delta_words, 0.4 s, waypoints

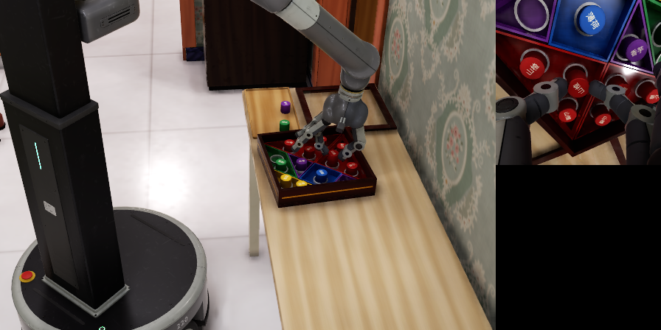R 228 1069 1484, -14 99 4, -94 -15 31, 23, tips 0 -24 176, 30 98 176, 0 22 178, -30 103 174. Base. Camera 1814, 0 60 80, 100 0 0

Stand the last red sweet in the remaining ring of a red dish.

R right 1 down 13 near 1 tipaway 0 close 15t500510497i500500500m500485495r500506496 B500500500
